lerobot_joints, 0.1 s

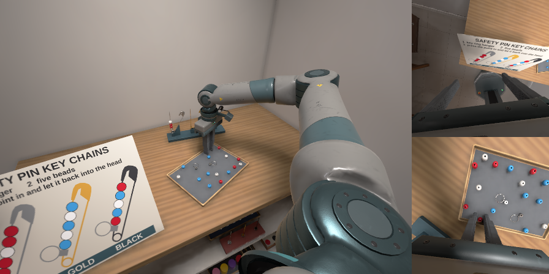R joints 97 73 -111 94 -89 75 16, 545 -558 838, 0 0 -100, -8 100 0, 21. L joints 121 28 -91 104 -60 96 -103, 514 94 1172, 0 0 -100, 0 -100 0, 128. Torso joints 663. Base. Head -48 37. Camera 114 -66 1403, 54 -59 -60, -74 -67 0
{"right_j1.pos": 96.6, "right_j2.pos": 73.1, "right_j3.pos": -111.0, "right_j4.pos": 94.0, "right_j5.pos": -89.0, "right_j6.pos": 75.0, "right_j7.pos": 15.6, "right_grip.pos": 16, "left_j1.pos": 120.8, "left_j2.pos": 28.3, "left_j3.pos": -91.0, "left_j4.pos": 104.1, "left_j5.pos": -60.4, "left_j6.pos": 96.4, "left_j7.pos": -102.8, "left_grip.pos": 100, "t1.pos": 663.2, "forward.pos": 0.0, "left.pos": 0.0, "turn_left.pos": 0.0, "pan.pos": -47.6, "tilt.pos": 36.9}

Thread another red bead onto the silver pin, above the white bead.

{"right_j1.pos": 96.6, "right_j2.pos": 73.1, "right_j3.pos": -110.9, "right_j4.pos": 94.1, "right_j5.pos": -89.0, "right_j6.pos": 75.1, "right_j7.pos": 16.1, "right_grip.pos": 9, "left_j1.pos": 120.8, "left_j2.pos": 28.3, "left_j3.pos": -91.0, "left_j4.pos": 104.1, "left_j5.pos": -60.4, "left_j6.pos": 96.4, "left_j7.pos": -102.8, "left_grip.pos": 100, "t1.pos": 663.2, "forward.pos": -0.2, "left.pos": -0.1, "turn_left.pos": 0.0, "pan.pos": -47.6, "tilt.pos": 36.9}
